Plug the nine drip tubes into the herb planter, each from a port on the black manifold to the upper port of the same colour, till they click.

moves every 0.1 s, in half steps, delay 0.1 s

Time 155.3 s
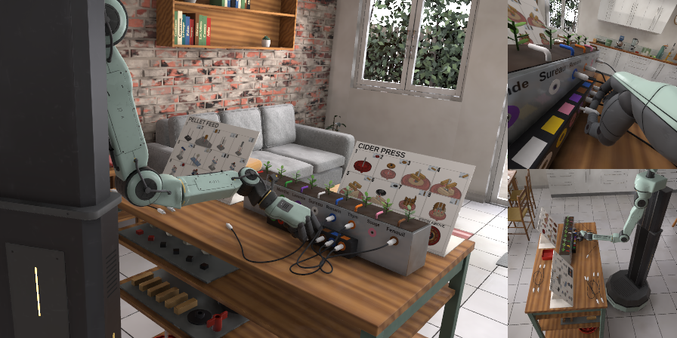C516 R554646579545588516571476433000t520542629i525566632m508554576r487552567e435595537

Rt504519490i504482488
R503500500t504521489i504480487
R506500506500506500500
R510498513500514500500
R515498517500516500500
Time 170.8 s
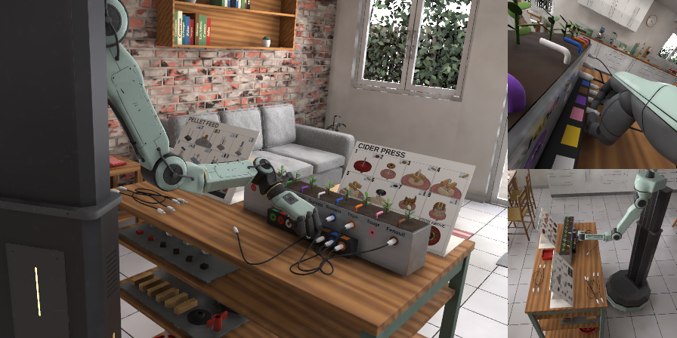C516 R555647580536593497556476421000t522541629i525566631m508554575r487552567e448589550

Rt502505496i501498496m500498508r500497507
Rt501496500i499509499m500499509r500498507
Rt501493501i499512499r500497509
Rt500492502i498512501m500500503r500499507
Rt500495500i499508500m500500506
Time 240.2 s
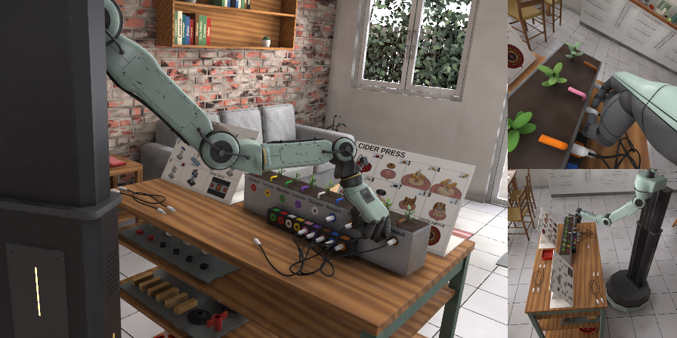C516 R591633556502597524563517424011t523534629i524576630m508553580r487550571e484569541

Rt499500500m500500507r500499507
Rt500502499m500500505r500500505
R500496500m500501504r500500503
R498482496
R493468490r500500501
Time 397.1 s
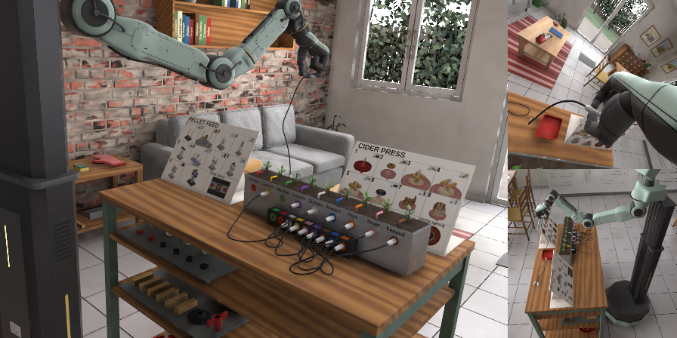C516 R557534674505600492585500553000t523543628i525568630m508554576r487551568e475528618

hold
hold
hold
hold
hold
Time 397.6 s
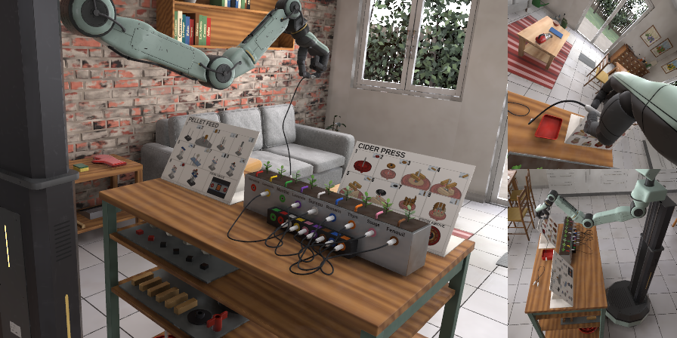C516 R557534674505600492585500553000t523543628i525568630m508554576r487551568e475528618

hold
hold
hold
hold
R500496500501500499500
R499492499
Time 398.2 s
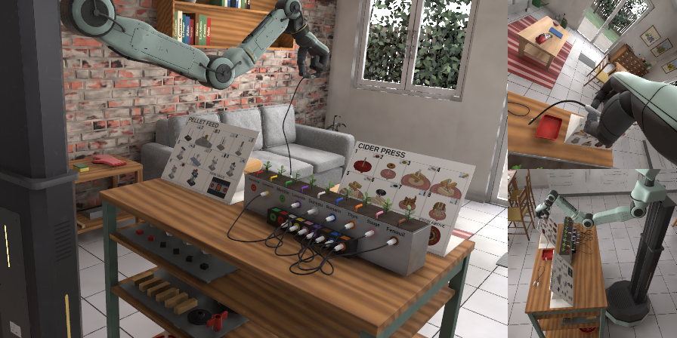C516 R557534674505600493585500553000t523543628i525568630m508554576r487551568e475528618

R497492497501498499500
R499490499
R499492499503498500500
R499492499
R499492499501500499500
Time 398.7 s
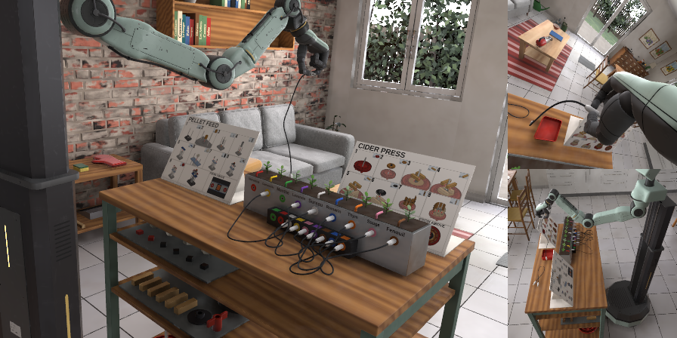C516 R556532674506600494584498554000t523543628i525568630m508554576r487551568e475528617

R499490499503500497500
R497490497
R499492499501498499500t503515494i504483487
hold
hold
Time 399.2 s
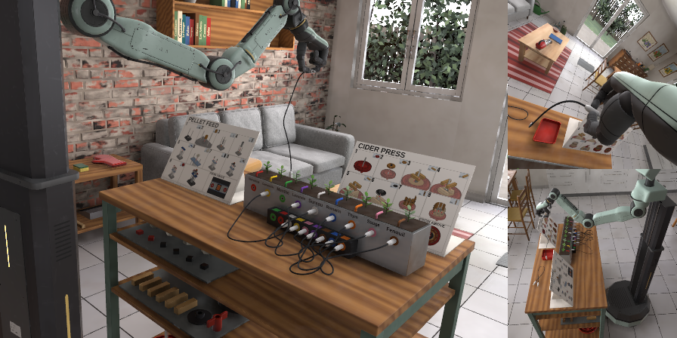C516 R556530673508600496583496555000t523542628i525568630m508554576r487551568e475529617

hold
R499498499
hold
R499494499501500499500
R497486497503500497500
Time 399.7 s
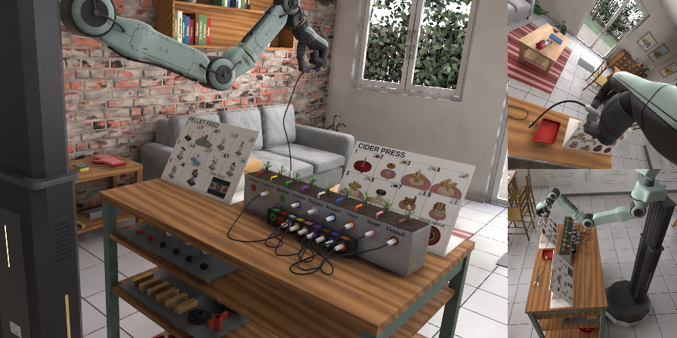C516 R556529673508600496583495555000t523542628i525568629m508554576r487551568e475529617

R497476494506498497500
R494468492507496496500
R490458487510494493500
R484452485511492491500
R477444481514488491500
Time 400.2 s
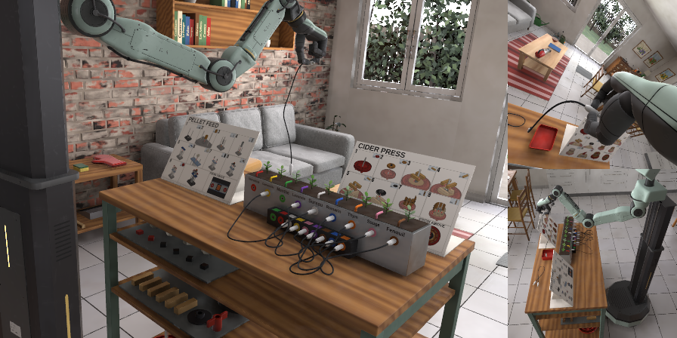C516 R554519671514599505580486558000t523542628i525568629m508554576r487551568e476530615

R470440477515486490500
R460438470515484490500
R451436467518480490500
R443438464518476490500
R434446465517474491500
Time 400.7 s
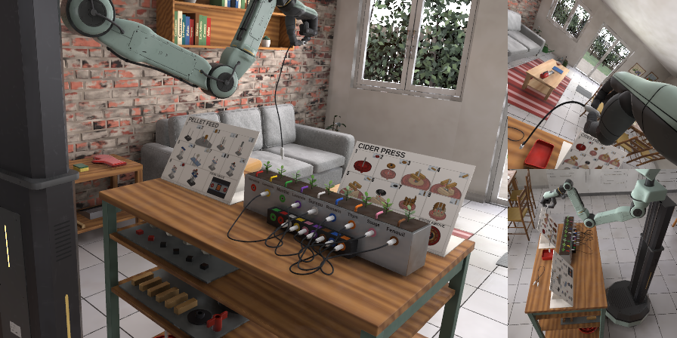C516 R542502663523594524567467567000t523542628i525568629m508554576r487551568e479534607

R426458468515470493500
R417468471514468494500
R413478475513466493500
R409488479511464494500
R404498488507462496500
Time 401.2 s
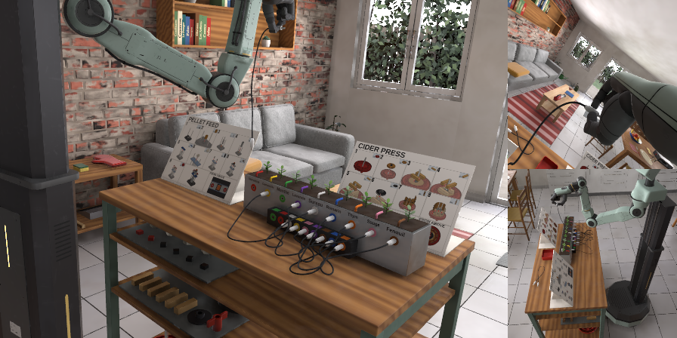C516 R519493656522588543541452578000t523542628i525568629m508554576r487551568e480541598

R402506495504462496500
R404514505504462496500
R405522512503464497500
R408528520501464496500
R410532527500464494500
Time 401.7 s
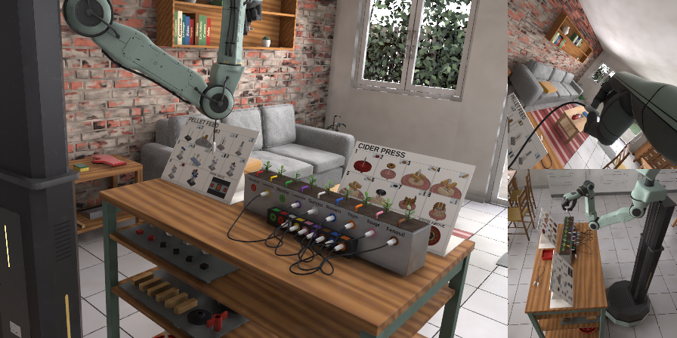C516 R492498658512585551510448585000t523542628i525568629m508554576r487551568e475549596

R414536534500466494500
R417542540500466494500
R420546543497468494500
R425550547496470493500
R428554550496472493500
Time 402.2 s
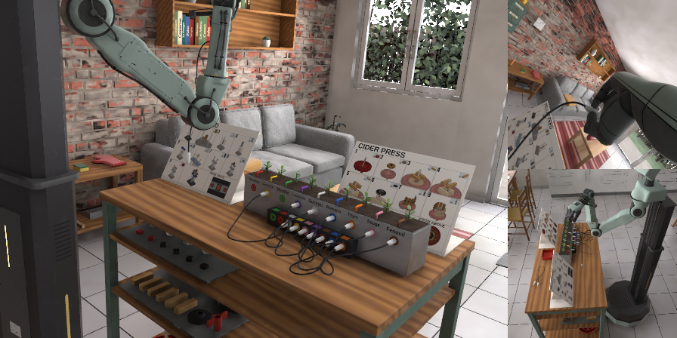C516 R469510668503585552480450584000t523542628i525568629m508554576r487551568e462559603

R433558550497472492500
R439562549497474492500
R444566549494474492500
R449572545494474492500
R454576542494476492500
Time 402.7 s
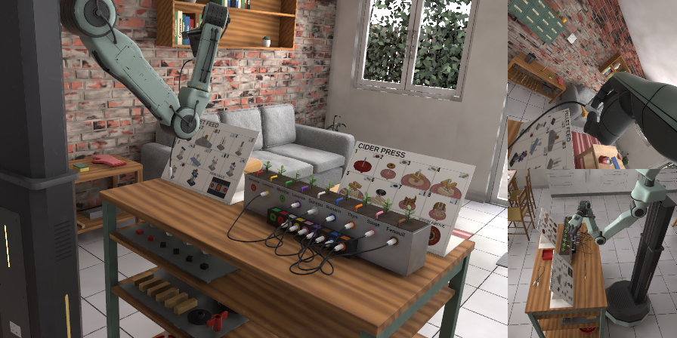C516 R452528682497588548455456578000t523542628i525568629m508554576r487551568e447568609

R460580536491478492500
R467584529491478492500
R476588522491478492500
R483592515490478490500
R490594507490480490500
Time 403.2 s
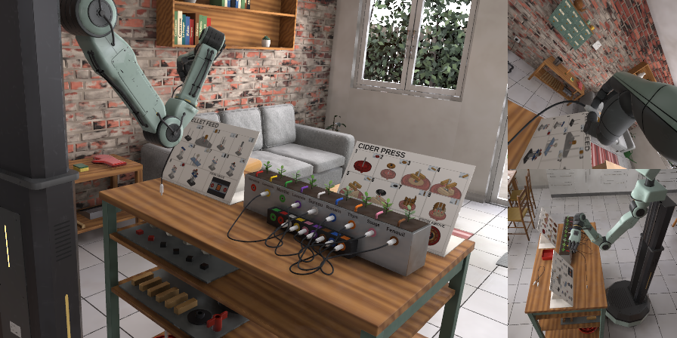C516 R444553689496592539435468569000t523542628i525568629m508554576r487551568e435575607

R494596503489482492500
R501598496489482492500
R507598490490484493500
R510598484490484493500
R511596480489484492500
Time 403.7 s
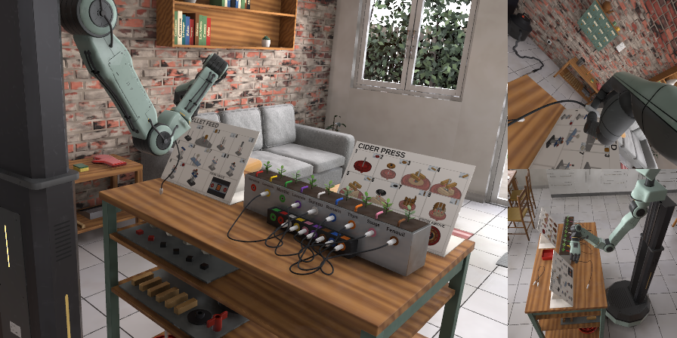C516 R444581687497596529422480559000t523542628i525568629m508554576r487551568e429580601

R514596477490486493500
R515598476490486493500
R516596474489486495500
R518596473489486495500
R516596471489486495500
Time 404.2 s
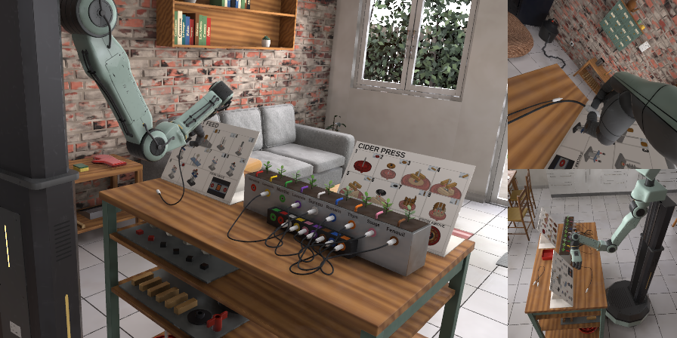C516 R449608680499598519413490549000t523542628i525568629m508554576r487551568e427583597

R516594471487488496500
R518590473489490497500
R516588474490490496500
R515584476490490496500
R514578477490492499500
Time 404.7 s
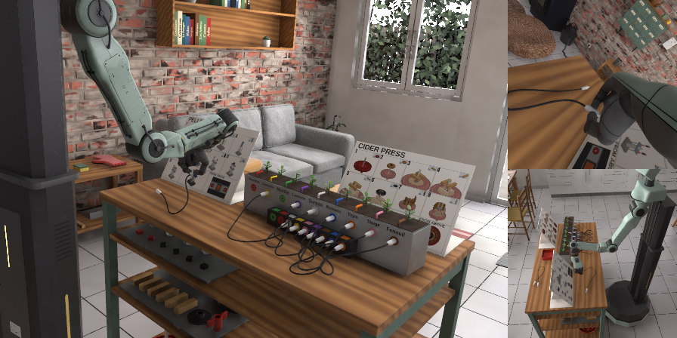C516 R454634672500600508408497540000t523542628i525568629m508554576r487551568e427583596

R512568481493494499500
R510560484493496499500
R507550487493496499500
R505542491
R504532496499498499500
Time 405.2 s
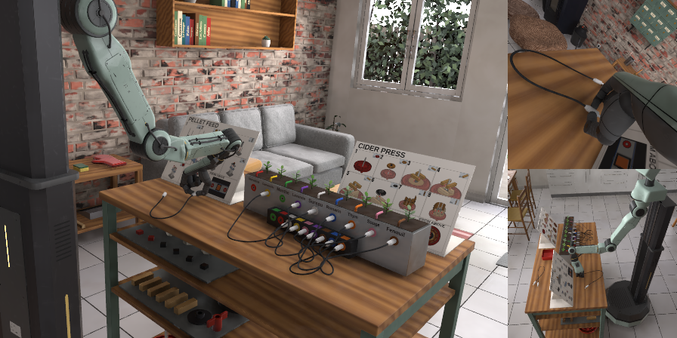C516 R456650668500600502407499536000t523542628i525568629m508554576r487551568e430582597

R504522496497500500500
R503514497
R501508499
R500504500
hold
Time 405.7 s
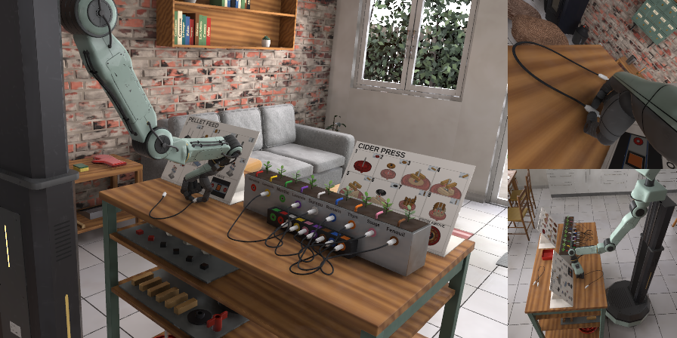C516 R457654667500600500407500536000t523542628i525568629m508554576r487551568e431581598

hold
hold
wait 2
R497498500
hold
hold
